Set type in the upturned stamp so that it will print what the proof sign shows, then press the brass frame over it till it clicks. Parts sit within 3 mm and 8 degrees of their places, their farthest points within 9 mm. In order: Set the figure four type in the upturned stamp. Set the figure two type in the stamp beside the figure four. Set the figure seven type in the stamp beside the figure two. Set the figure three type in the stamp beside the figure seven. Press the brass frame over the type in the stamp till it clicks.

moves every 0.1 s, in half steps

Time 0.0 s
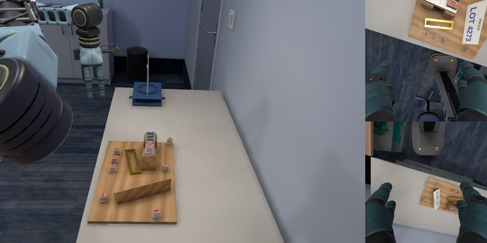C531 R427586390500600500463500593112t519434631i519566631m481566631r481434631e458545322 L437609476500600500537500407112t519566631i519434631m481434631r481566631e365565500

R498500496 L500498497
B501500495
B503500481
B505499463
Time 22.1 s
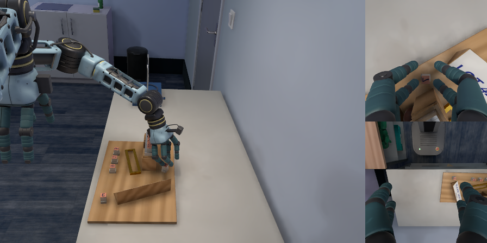C531 R435586370500600500492500600112t519434631i519566631m481566631r481434631e445545295 L502669461534593483455500410026t519521631i519479631m481479631r481521631e415589488

L498500499
L498508499
L498516499
L500526500
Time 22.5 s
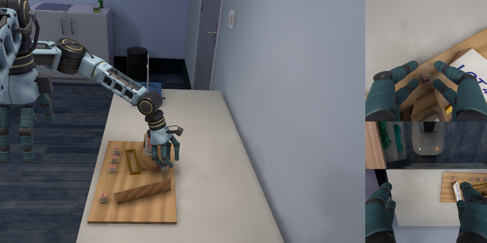C531 R435586370500600500492500600112t519434631i519566631m481566631r481434631e445545295 L503671461534593483455500410026t519521631i519479631m481479631r481521631e415590487

L501528498499498502500
L499526497
L499520497t500495500i500505500m500504500r500495500
hold
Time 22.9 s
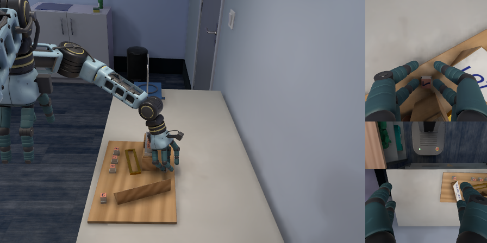C531 R435586370500600500492500600112t519434631i519566631m481566631r481434631e445545295 L503675461533593483456499410022t519519631i519481631m481481631r481519631e416592486

Lt500495500i500505500m500504500r500495500
L497500497t500498500i500502500m500501500r500499500
Lt500495498i500506498m500506498r500494498
Lt500499500i500502500m500502500r500498500
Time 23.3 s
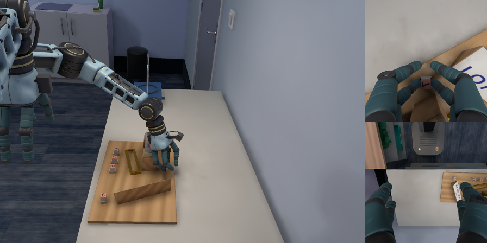C531 R435586370500600500492500600112t519434631i519566631m481566631r481434631e445545295 L503675461533593483456500410012t519514630i519486630m481484630r481515631e416592486

L498496499t500497499i500504499m500504499r500496499
L498480499t500495498i500507497m500508497r500491497
L498458499501504498500t500501500i500499500m500502500r500499500
L497426497502518496500t500503501i500497501
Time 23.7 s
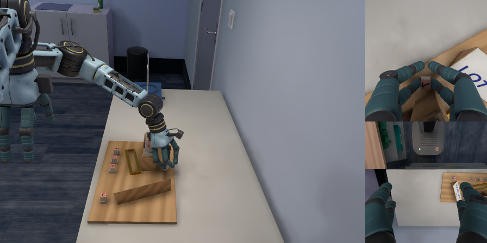C531 R435586370500600500492500600112t519434631i519566631m481566631r481434631e445545295 L503672461533593483455500411007t519512630i519489629m481484631r481515631e416592486

L492400499500534494500m500502501
L484390508499556491500r500499500e472460527
L473390524498572488500i500499501
L457408547497582486500
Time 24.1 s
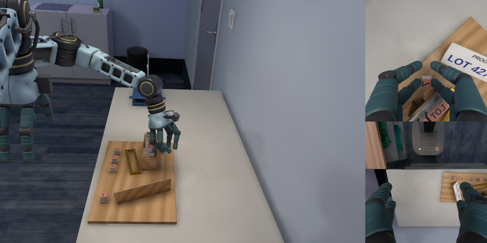C531 R435586370500600500492500600112t519434631i519566631m481566631r481434631e445545295 L500655463531591473430503429013t519515631i519486631m481484632r481516631e411586491

L444430568495588485500m500503499r500498500
L433454585495588487500
L429472594492588488500
L433494591491580490500r500497499
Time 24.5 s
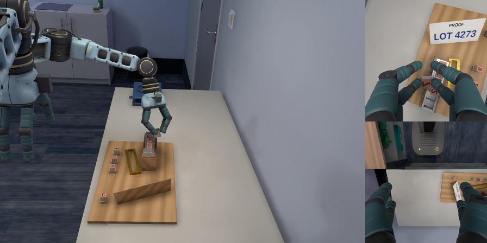C531 R435586370500600500492500600112t519434631i519566631m481566631r481434631e445545295 L490647477521588457405508470013t519515631i519486631m481485632r481516632e403584495

L442516580492566493500m500503499
L458532554494544493500r500496499
L475538531497524497500
L487528512r500496499
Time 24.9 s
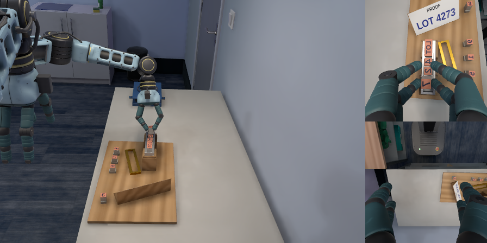C531 R435586370500600500492500600112t519434631i519566631m481566631r481434631e445545295 L483652486513586450401511493013t519515631i519486631m481485632r481516632e404586494

Lm500503498r500496498
hold
hold
L499500497m500504499
Lm500504499r500496499
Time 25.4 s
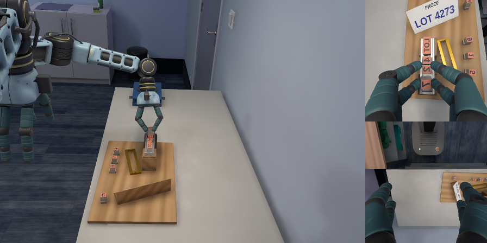C531 R435586370500600500492500600112t519434631i519566631m481566631r481434631e445545295 L483653486512586450401510494013t519515631i519486631m481484631r481515631e404587494

L498502495502500501500
L497506492
L497508490504500500500m500505499
L497508492
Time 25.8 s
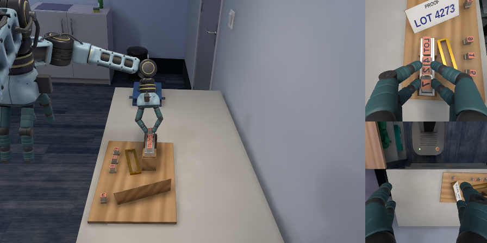C531 R435586370500600500492500600112t519434631i519566631m481566631r481434631e445545295 L483654485512586451401510494013t519515631i519486631m481485631r481515631e404587494

L498506495
L496504498
Lr500495498
L496500500m500505498
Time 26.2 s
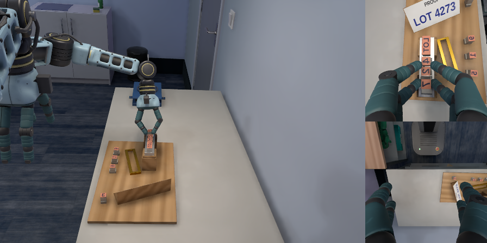C531 R435586370500600500492500600112t519434631i519566631m481566631r481434631e445545295 L483656485512587452401510494013t519515631i519486631m481485631r481515631e404587494

L496500498503500503500
L497500497508500507500
L500502494513500512500
L504504491518500514500
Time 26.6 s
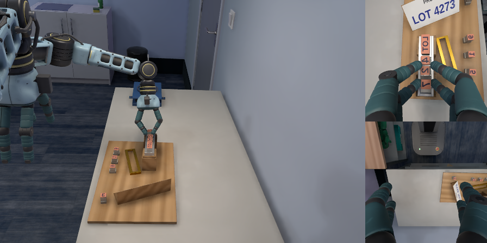C531 R435586370500600500492500600112t519434631i519566631m481566631r481434631e445545295 L483656485509589455400507494013t519515631i519486631m481485631r481515631e405587494

L504508491518500514500t500502500i500498500m500503498r500497499
L503508493516500513500
L502508494
L500508496507500505500m500503499
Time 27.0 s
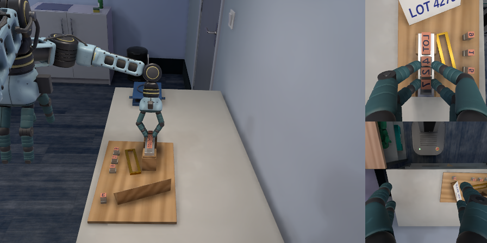C531 R435586370500600500492500600112t519434631i519566631m481566631r481434631e445545295 L483658484502593463400500495016t519516631i519484631m481485630r481515631e409587492

Lr500498499
Lm500502499
L497500497
Lm500502500r500498499
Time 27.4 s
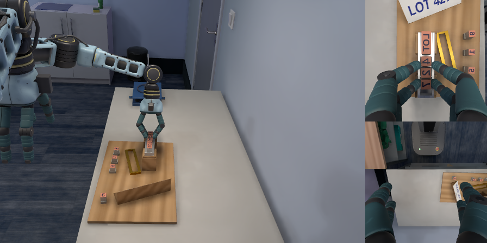C531 R435586370500600500492500600112t519434631i519566631m481566631r481434631e445545295 L483659484502593464400500495017t519517631i519484631m481484630r481516631e409587491

hold
Lm500502500
Lt500504501i500496500m500497500r500503500
Lm500496500r500504500
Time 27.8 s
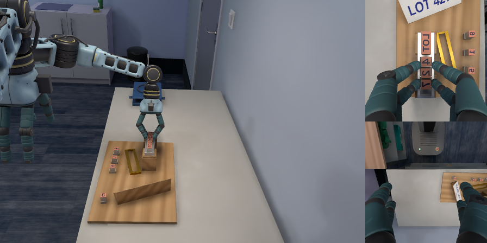C531 R435586370500600500492500600112t519434631i519566631m481566631r481434631e445545295 L483659484502593464400500495018t519517631i519483631m481484631r481516631e409587491

Lt500503500i500496500m500496500r500505500
Lm500497500r500503500
hold
hold
L498494499t500503500i500498500m500497500r500502500e507492499
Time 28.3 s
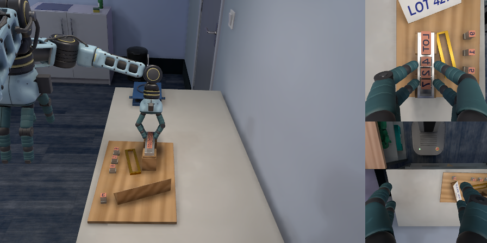C531 R435586370500600500492500600112t519434631i519566631m481566631r481434631e445545295 L483659484502593464400500495025t519520631i519479631m481480631r481520631e409587492

L498476499
L495454491500502500500t500502500m500498500r500502500
L481440462498518499500
L462440428496538500500
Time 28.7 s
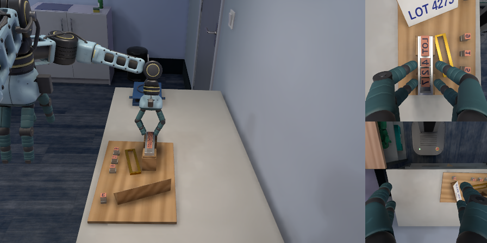C531 R435586370500600500492500600112t519434631i519566631m481566631r481434631e445545295 L483653483501593464400500497029t519523631i519477631m481477631r481522631e408584493

L445468398493562501500
L433500378490580503500
L428526369490594504500
L428538365490598504500
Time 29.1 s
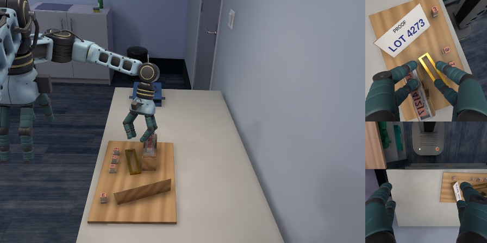C531 R435586370500600500492500600112t519434631i519566631m481566631r481434631e445545295 L473651465486592463407500536029t519523631i519477631m481477631r481523631e406584493

L428540365489600506500e546520471
L428542365490600509500
L430540365492602510500
L431540368494598510500
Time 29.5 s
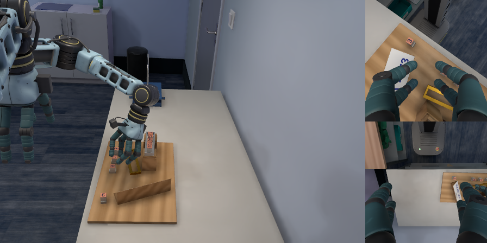C531 R435586370500600500492500600112t519434631i519566631m481566631r481434631e445545295 L461658443463589474441500581029t519523631i519477631m481477631r481523631e414588488

L437540375494586509500
L444540389495568507500
L456540413498542504500e541524452
L470536440499522502500
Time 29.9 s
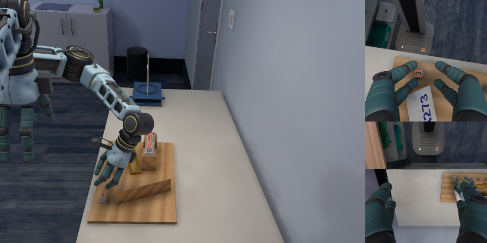C531 R435586370500600500492500600112t519434631i519566631m481566631r481434631e445545295 L452665425451587490480500598029t519523631i519477631m481477631r481523631e423593479

L481526466
hold
hold
hold
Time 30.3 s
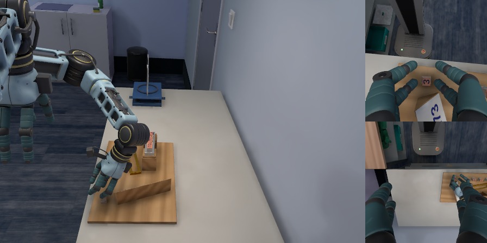C531 R435586370500600500492500600112t519434631i519566631m481566631r481434631e445545295 L449668421451587492483500599029t519523631i519477631m481477631r481523631e425595476

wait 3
L500500500
L499500502
hold
hold
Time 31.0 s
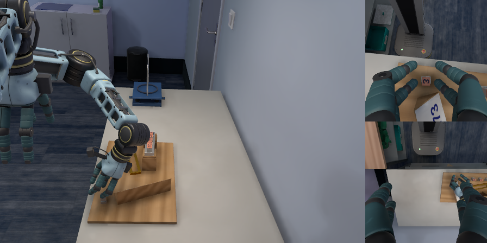C531 R435586370500600500492500600112t519434631i519566631m481566631r481434631e445545295 L450668421451587492483500599029t519523631i519477631m481477631r481523631e425595476

hold
L498508499
L498516499
L498526499
L498528499
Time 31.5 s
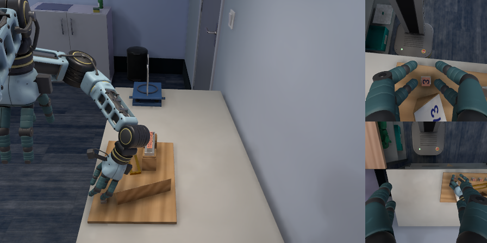C531 R435586370500600500492500600112t519434631i519566631m481566631r481434631e445545295 L450671421451587491483500599029t519523631i519477631m481477631r481523631e425596476

L496526498
L496520498t500495500i500506500m500505500r500496500
hold
Lt500495500i500506500m500505500r500496500
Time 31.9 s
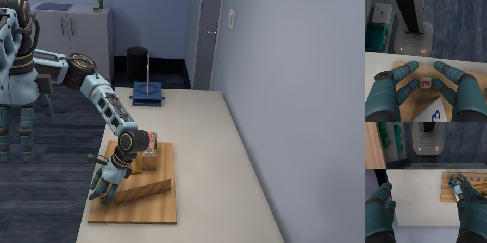C531 R435586370500600500492500600112t519434631i519566631m481566631r481434631e445545295 L449674421451587492483500599022t519519631i519481631m481480631r481520631e425598475

Lt500495500i500504500m500505500r500496500
Lr500496500
Lt500498499i500505498m500503499r500497499
L498496499t500495498i500510497m500508497r500492498
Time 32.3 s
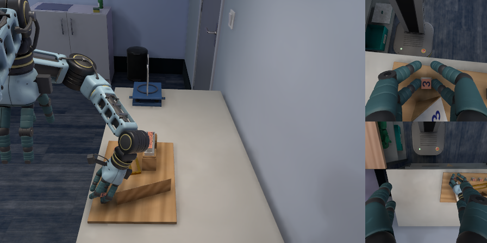C531 R435586370500600500492500600112t519434631i519566631m481566631r481434631e445545295 L449675421451587492483500599013t519515631i519485631m481484631r481517631e425598475

L498478499t500500501i500500501m500501500r500498500
L501452503500504500500t500501501i500497501m500501501r500498501
L509420521501516498500
L517400548502534496500
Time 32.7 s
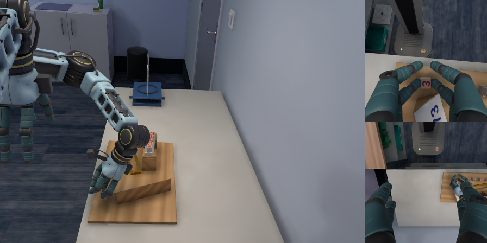C531 R435586370500600500492500600112t519434631i519566631m481566631r481434631e445545295 L450668422451587493486500599012t519514631i519486631m481484632r481516632e425595477

L529408583504558495500r500497500e501448518
L540430614505578493500r500497499e500448517
L550452633505592493500m500503499
L556464644506598491500
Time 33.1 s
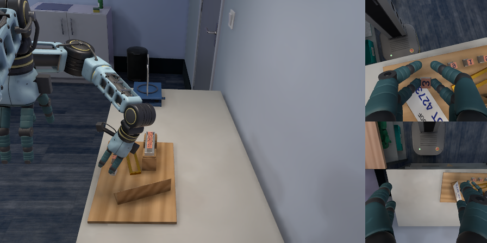C531 R435586370500600500492500600112t519434631i519566631m481566631r481434631e445545295 L456656439456589512523499597013t519515631i519485631m481484632r481515632e424587480

L557470646506600491500
L558470649504600491500r500497499
L558472649502600490500
L560472650500600489500m500504498e445470545
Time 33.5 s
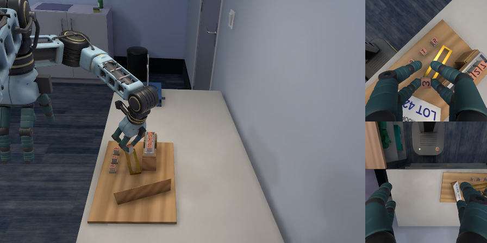C531 R435586370500600500492500600112t519434631i519566631m481566631r481434631e445545295 L466651463474591532571496570013t519515631i519485631m481484632r481515632e419582486

L561472648500600489500r500497498e439472544
L561474646500598489500e436478541
L557490636499584491500e446486532
L551508620499566493500r500496499
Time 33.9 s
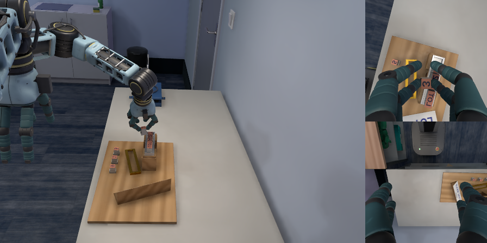C531 R435586370500600500492500600112t519434631i519566631m481566631r481434631e445545295 L477648487498592538597492525013t519515631i519485631m481485631r481516631e409578493

L534528585500542496500r500496499
L521536550502524496500m500504499
L509530521
hold
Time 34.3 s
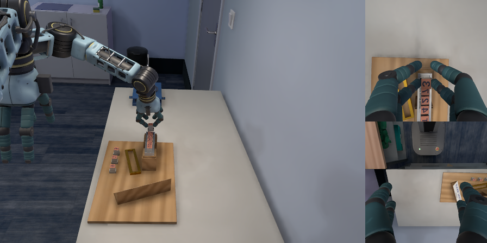C531 R435586370500600500492500600112t519434631i519566631m481566631r481434631e445545295 L482653498506593537599490506013t519515631i519485631m481485631r481516631e407579494

Lr500495499
hold
hold
hold
L497502497m500505498
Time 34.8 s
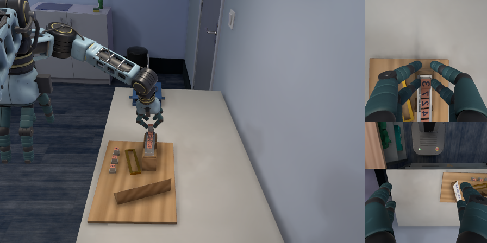C531 R435586370500600500492500600112t519434631i519566631m481566631r481434631e445545295 L482654498507592538599490506013t519515631i519485631m481485631r481515631e407579494

L496506494501498498500
L496508494
L496506494r500495498
L497506497
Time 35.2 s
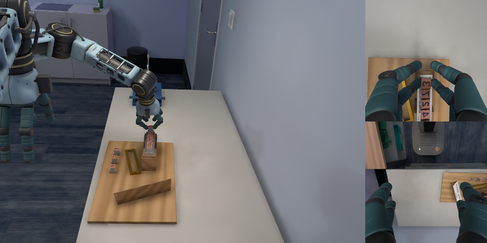C531 R435586370500600500492500600112t519434631i519566631m481566631r481434631e445545295 L482655498508592538599489506013t519515631i519485631m481485631r481515631e407580494

L497504497
L496502498m500505499
L496500500r500495498
L496500498505500504500m500506499
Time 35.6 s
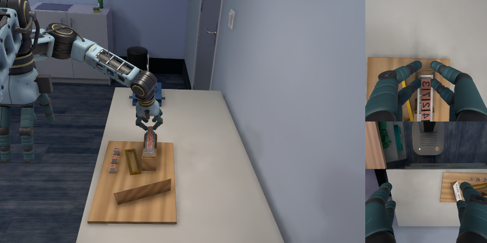C531 R435586370500600500492500600112t519434631i519566631m481566631r481434631e445545295 L482656498508592538599489506013t519515631i519485631m481485631r481515631e407580494

L498500495510500508500
L501500492516500513500m500506498
L504502491519500516500t500502500i500498500m500504498r500496499
L506504491518500514500
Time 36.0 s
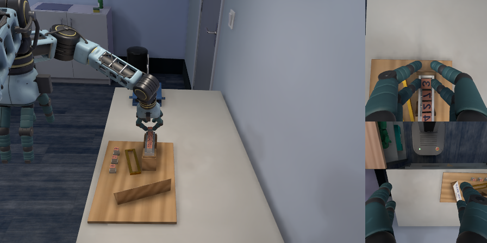C531 R435586370500600500492500600112t519434631i519566631m481566631r481434631e445545295 L482656497502590544600495506014t519515631i519485631m481485631r481515631e411580491

L503506493513500510500m500503498r500497499
L500506494509500506500
L499506497m500503498
hold
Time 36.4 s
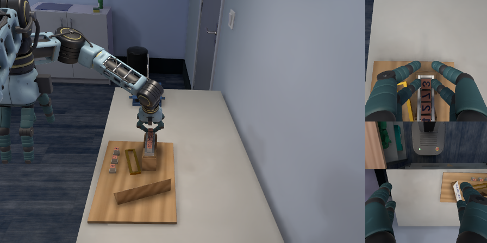C531 R435586370500600500492500600112t519434631i519566631m481566631r481434631e445545295 L483658497498587550600499506017t519517631i519483631m481485631r481516631e415581489

Lm500502499
hold
L497498497r500498499
hold
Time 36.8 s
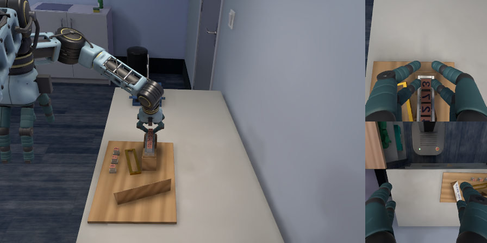C531 R435586370500600500492500600112t519434631i519566631m481566631r481434631e445545295 L483658497498587550600499506017t519517631i519483631m481484630r481515631e415582489

Lm500502500
Lr500498499
Lt500512500i500488500m500489500r500511499
Lt500524500i500476500m500473500r500527499
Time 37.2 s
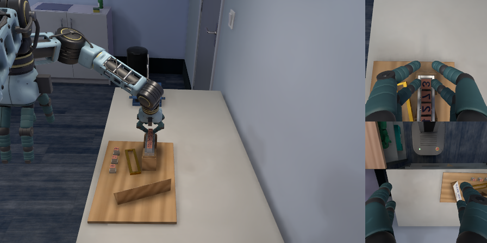C531 R435586370500600500492500600112t519434631i519566631m481566631r481434631e445545295 L483658497498587550600499506022t519519631i519481631m481483631r481517631e415582489

Lt500523500i500477500m500472500r500528499
Lm500482500r500518500
Lm500493499r500507500
Lm500499500r500501501
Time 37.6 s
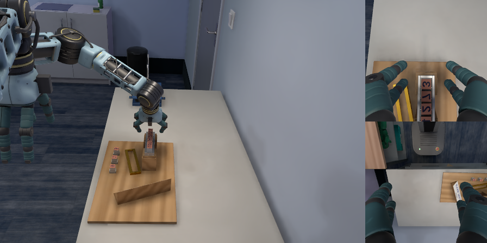C531 R435586370500600500492500600112t519434631i519566631m481566631r481434631e445545295 L483658497498587550600499506066t519542631i519459631m481458631r481542630e415582489

L499486497
L497466497
L477450488499496502500
L441446474500492506500
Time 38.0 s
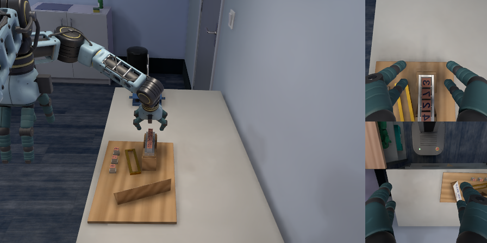C531 R435586370500600500492500600112t519434631i519566631m481566631r481434631e445545295 L482654496497587550600499506067t519542631i519458631m481458631r481542631e414580490

L408458460500486511500
L386478451498480514500
L383508448497476518500e470500516
L392540452496474520500e487510505
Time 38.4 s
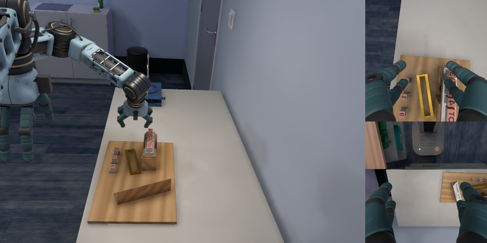C531 R435586370500600500492500600112t519434631i519566631m481566631r481434631e445545295 L466650489488587548599505515067t519542631i519458631m481458631r481542631e406579494

L415570459496474520500e509516495
L447594472497476518500e529532482
L473596482497482514500e538536476
L487582490498488510500
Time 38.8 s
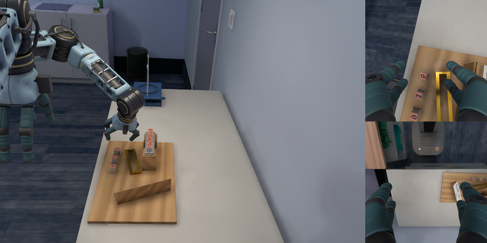C531 R435586370500600500492500600112t519434631i519566631m481566631r481434631e445545295 L455663484473585544595516528067t519542631i519458631m481458631r481542631e409583492

L493556495
hold
L497512497
hold
